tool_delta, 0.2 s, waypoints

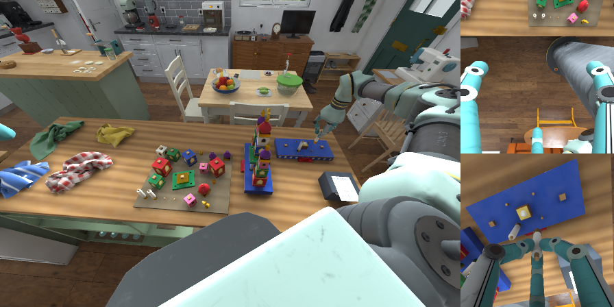R 433 498 551, -2 100 0, 58 1 -81, 9, tips 0 -13 146, 11 6 146, -11 6 146. L -385 138 120, 0 100 0, 90 0 44, 142, tips 0 82 147, 71 -41 147, -71 -41 147. Base. Head -26 49. Camera 671, 0 76 65, 100 0 0

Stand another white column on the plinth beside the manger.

R514504539501500499491t500514492i482491489m519489487 L500500500 B500500500 E501500
